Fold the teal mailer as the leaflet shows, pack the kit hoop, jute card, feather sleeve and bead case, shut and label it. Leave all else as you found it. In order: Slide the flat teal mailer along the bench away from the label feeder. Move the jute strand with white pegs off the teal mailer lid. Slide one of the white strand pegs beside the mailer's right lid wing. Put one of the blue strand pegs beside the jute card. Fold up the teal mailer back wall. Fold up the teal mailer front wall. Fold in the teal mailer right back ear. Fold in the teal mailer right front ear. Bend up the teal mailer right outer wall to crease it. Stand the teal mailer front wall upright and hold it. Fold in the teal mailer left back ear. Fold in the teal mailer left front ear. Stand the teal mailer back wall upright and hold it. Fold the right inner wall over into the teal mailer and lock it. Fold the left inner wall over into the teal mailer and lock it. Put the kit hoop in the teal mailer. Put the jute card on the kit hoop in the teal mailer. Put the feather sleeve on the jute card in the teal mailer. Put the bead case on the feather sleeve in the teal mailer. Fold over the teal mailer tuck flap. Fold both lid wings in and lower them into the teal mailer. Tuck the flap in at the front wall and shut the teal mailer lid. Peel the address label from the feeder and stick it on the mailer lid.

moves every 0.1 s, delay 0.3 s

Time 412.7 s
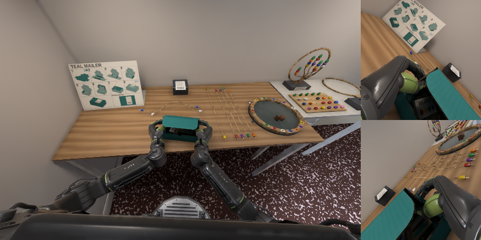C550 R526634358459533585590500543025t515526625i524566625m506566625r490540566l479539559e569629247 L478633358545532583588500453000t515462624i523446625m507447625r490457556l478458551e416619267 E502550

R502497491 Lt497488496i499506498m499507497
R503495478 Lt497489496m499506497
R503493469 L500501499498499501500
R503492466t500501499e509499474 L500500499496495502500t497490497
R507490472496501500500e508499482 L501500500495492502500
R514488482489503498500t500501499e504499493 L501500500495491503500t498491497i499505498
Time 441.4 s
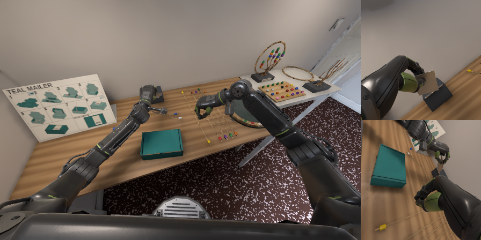C550 R528612355491600503407491536000t515542624i524550625m507551625r490541561l479541555e602588292 L463613396502567574498574433000t516455622i524443624m507441624r490457556l478458551e415609284 E502550

Li499503499
Lt501496498m499502500
hold
hold
hold
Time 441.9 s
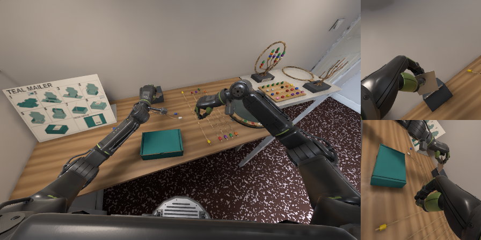C550 R528613355491600503407491536000t515542624i524550625m507551625r490541561l479541555e602588292 L463613396502567574498574433000t516455623i523443624m507441624r490457556l478458551e415609284 E502550

B495499506
B482498521
B468495538
B460494548
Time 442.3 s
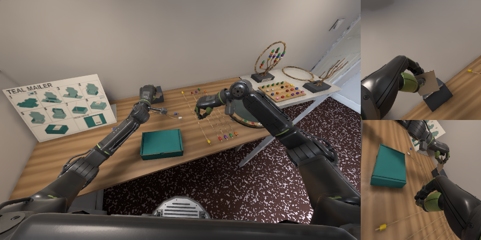C550 R528613354491600503407491536000t515542624i524550625m507551625r490541561l479541555e602588292 L463613396502567574498574433000t516455622i523443624m506442624r490457556l478458551e415609283 E502550

B461494546
B471496533
hold
hold
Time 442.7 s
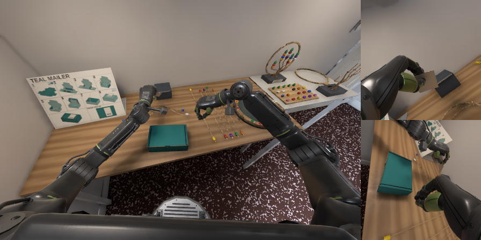C550 R528612353491600503407491536000t515542624i524550625m507551625r490541561l479541555e602588291 L463612395502567574498574433000t516455622i523443624m506442624r490457556l478458551e414609279 E502550

hold
hold
hold
hold
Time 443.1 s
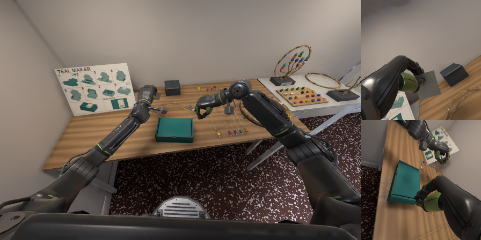C550 R528613356491600503407491536000t515542624i524550625m507551625r490541561l479541555e601588293 L463613397502567574498574433000t516455622i523443624m506442624r490457556l478458551e416609285 E502550

hold
hold
hold
hold
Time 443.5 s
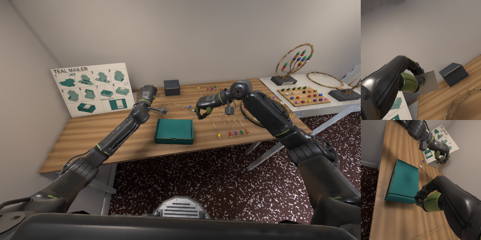C550 R528612354491600504407491536000t515542624i524550625m507551625r490541561l479541555e602588292 L463612396502567574498574433000t516455622i523443624m506442624r490457556l478458551e415609284 E502550

hold
hold
hold
hold
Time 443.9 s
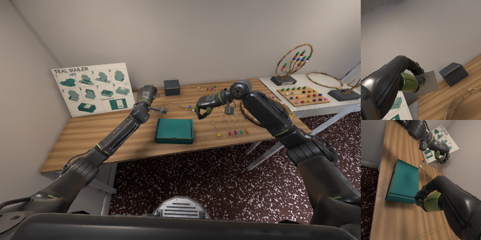C550 R528613355491600503407491536000t515542624i524550625m507551625r490541561l479541555e602588292 L463613396502567574498574433000t516455622i523443624m506442624r490457556l478458551e416609283 E502550

hold
hold
Lt500496499m501501500
hold
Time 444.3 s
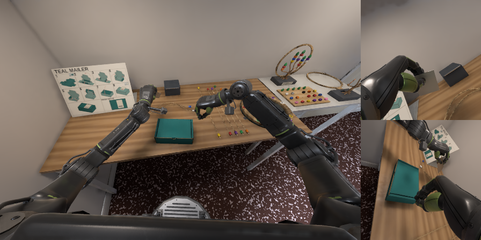C550 R528612355491600503407491536000t515542624i524550625m507551625r490541561l479541555e602588292 L463613396502567574498574433000t516455622i523443624m506442624r490457556l478458551e415609284 E502550

hold
Lm500502499
Li499503499
Lt500495498
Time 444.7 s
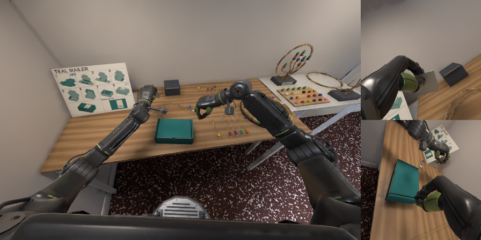C550 R528613355491600503407491536000t515542624i524550625m507551625r490541561l479541555e602588292 L463613396502567574498574433000t516455623i523443624m507441625r490457556l478458551e415609284 E502550

hold
hold
hold
hold
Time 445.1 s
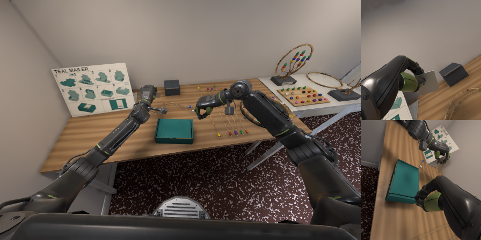C550 R528613355491600503407491536000t515542624i524550625m507551625r490541561l479541555e602588292 L463613396502567574498574433000t516455623i523443624m507442625r490457556l478458551e415609284 E502550

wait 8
Lt501496498
hold
hold
hold
hold
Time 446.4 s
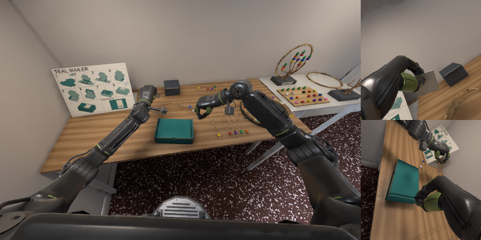C550 R528613355491600503407491536000t515542624i524550625m507551625r490541561l479541555e602588292 L463613396502567574498574433000t516455622i523443624m507442624r490457556l478458551e415609284 E502550

R495505509 L511498482503503497500
R489511519 L522497466505506494500
R486514523 L526497459506506493500
R487513522 L525496460506506493500
R487513522 L526497460506507493500e505516472
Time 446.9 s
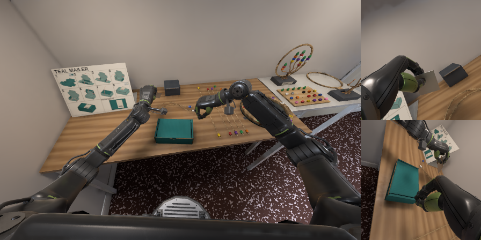C550 R526614357491600503407491536000t515542624i524550625m507551625r490541561l479541555e598588294 L467612391506565576498576435000t516455622i523443624m507442624r490457556l478458551e415612278 E502550

R488512521 L526496460506507493500e507515472
R492508513 L527497460506507492500e511516470
L526498461506506493500e515516468
L525501464506506494500e520516466
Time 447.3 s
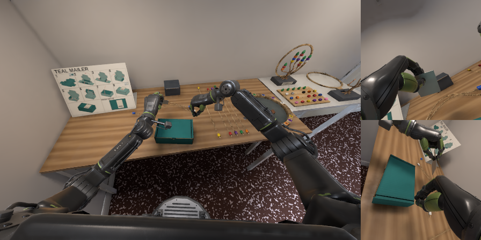C550 R521621367492600503407491536000t515542624i524550625m507551625r490541561l479541555e589589300 L478611375520557580500581442000t516455622i523443624m507442624r490457556l478458551e418619266 E502550

L523505469507504494500e527515464
L519511476507502495500
R500499500 L516517482506500497500e527509472
L514520487506499498500e514504485
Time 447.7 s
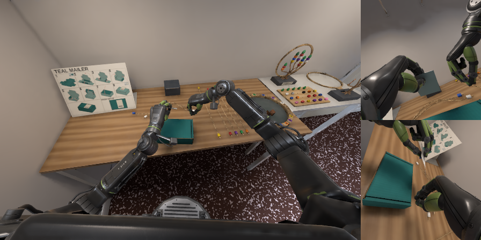C550 R520622370492600503407491536000t515542624i524550625m507551625r490541561l479541555e588589301 L490610360532547582504586449000t516455622i523443624m507442624r490457556l478458551e426626251 E502550

L512519489506499499500e502501497
L507511493504500499500e498499502
hold
hold
